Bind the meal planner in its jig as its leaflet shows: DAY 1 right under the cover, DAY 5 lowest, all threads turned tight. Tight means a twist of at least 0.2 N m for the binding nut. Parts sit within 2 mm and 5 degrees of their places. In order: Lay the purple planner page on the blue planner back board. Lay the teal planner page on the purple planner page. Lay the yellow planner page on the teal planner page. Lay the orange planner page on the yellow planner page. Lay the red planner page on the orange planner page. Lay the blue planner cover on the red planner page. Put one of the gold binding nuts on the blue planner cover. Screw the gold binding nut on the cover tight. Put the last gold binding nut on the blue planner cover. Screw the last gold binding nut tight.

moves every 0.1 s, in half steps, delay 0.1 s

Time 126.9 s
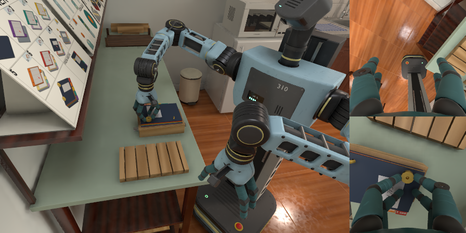C539 R480642425500600500412500452020t518482632i519518632m481515631r481485631e505576497 L541618324500600500433500574112t519566631i519434631m481434631r481566631e615581311

Rt500511495i500480491m500485492r500516492
R500500500501502502500t500518490i500469483m500475485r500525485
R507498502501528502500t500519490i500469482m500477486r500522486
R511498504500560500500t500522490i500468482m500480488r500520488
R517498504500586500500m500480489r500519489e501506504
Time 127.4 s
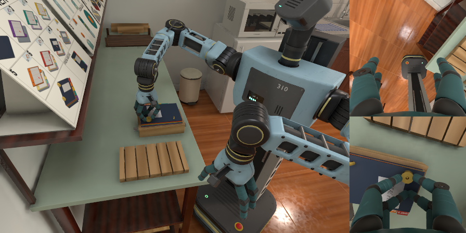C539 R480642426500600500406500465018t518483630i519516631m481505626r481495626e505576497 L541618324500600500433500574112t519566631i519434631m481434631r481566631e615581311

R518498503500598500500e501506504
R518498500500600500500
R519498497500600500500
R517498496499592498500
R515498496500582500500
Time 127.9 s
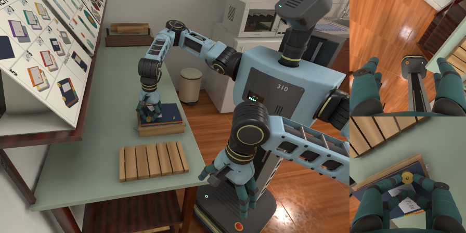C539 R483642426500600500406500535018t518483630i519516631m481505627r481494627e506576498 L541618324500600500433500574112t519566631i519434631m481434631r481566631e615581311

R512498495500572500500
R512496495500566500500
R510496494500564500500
R510498494500564500500
R508498494500548500500
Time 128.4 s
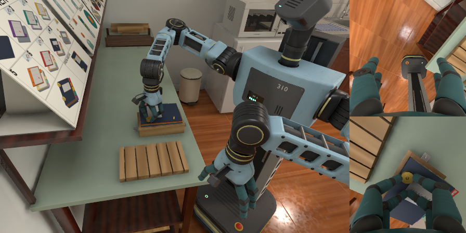C539 R485642424500600501435500576018t518483630i519516631m481505627r481494627e505574497 L541618324500600500433500574112t519566631i519434631m481434631r481566631e615581311

hold
hold
hold
hold
R506496498498520501500e499504498
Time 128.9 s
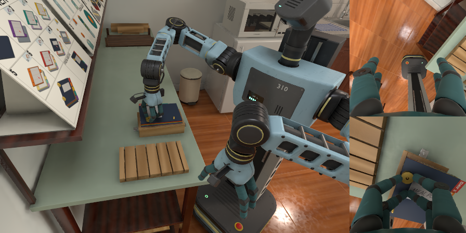C539 R486642424500600501444500583018t518483630i519516631m481505627r481494627e505573496 L541618324500600500433500574112t519566631i519434631m481434631r481566631e615581311

R506496495498540501500
R508496494500554500500
R506496492500558500500
R505498490500560500500
R505498490498556501500
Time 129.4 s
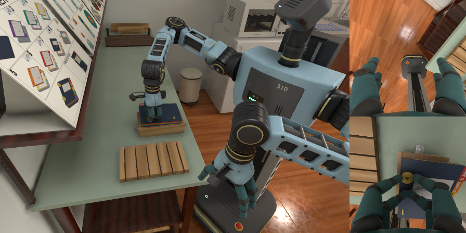C539 R486642422500600500475500597018t517483630i519516631m481505627r481494627e505572495 L541618324500600500433500574112t519566631i519434631m481434631r481566631e615581311

R505496493498540501500i499467482r500520488
hold
hold
Rt502521491i499467481
Ri499467481
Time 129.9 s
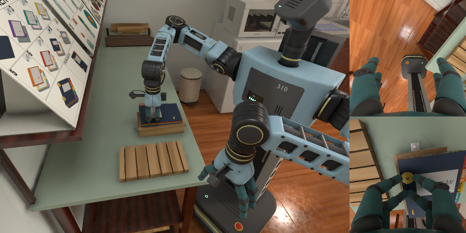C539 R486642422500600500492500600018t517483630i519517631m481505627r481495627e505571494 L541618324500600500433500574112t519566631i519434631m481434631r481566631e615581311

Ri499467481
R503498497500508500500i498467481
R503498497500518500500i498467481
R505498496500520500500i498467481
Ri498467481
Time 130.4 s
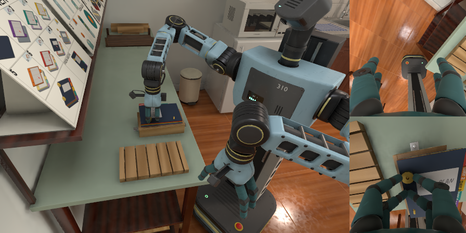C539 R486642421500600500499500600018t518483630i519517631m481505627r481495627e505571494 L541618324500600500433500574112t519566631i519434631m481434631r481566631e615581311

Ri498467481
Ri498467481
Ri498467481
Ri498467481
Rt500516494i499474487m500485491r500515491
Rt500506499i500491497m500495498r500505498
Rt500499500i500501500m500501500r500499500
Rt500497500i500503500m500503500r500497500
R503498500500502500500t500495500i500504500m500505500r500495500
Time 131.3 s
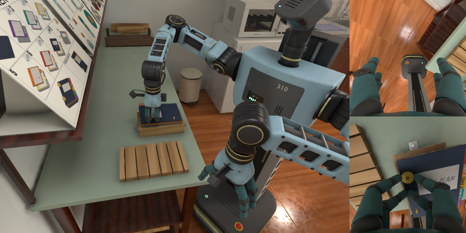C539 R487642421500600500501500600023t518481630i519520631m481507627r481492627e505571494 L541618324500600500433500574112t519566631i519434631m481434631r481566631e615581311

Rt501491500i500507499m500514502r500487502
Rt501494500m500515503r500486503
Rt501498501i500504500m500513503r500488503
R501496502i500501500m500508502r500492502
R503482500
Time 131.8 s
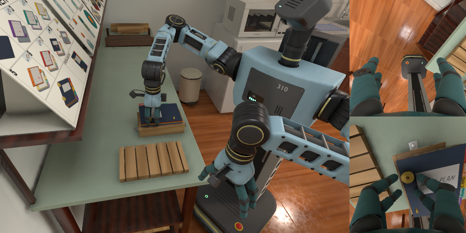C539 R487642421500600500502500600036t519474631i519526631m481523630r481478630e505570494 L541618324500600500433500574112t519566631i519434631m481434631r481566631e615581311

R503464500m500503501e501500502
R503448500r500498500
R503442500
R503456500
hold
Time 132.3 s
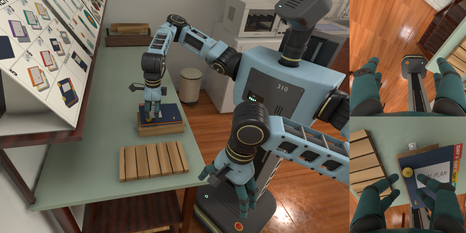C539 R487633421500600500502500600035t519475631i519526631m481525631r481475631e506570495 L541618324500600500433500574112t519566631i519434631m481434631r481566631e615581311

hold
hold
hold
B496502499
B485507497
B471513495
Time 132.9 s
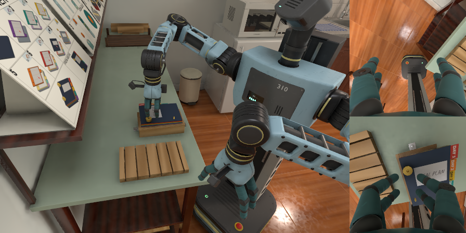C539 R487632421501600500502500600035t519475631i519526631m481525631r481474631e509569496 L541618324501600500433500574112t519566631i519434631m481434631r481566631e617581312

B460518494
B456519493
B461517494
B473512496
B488506498
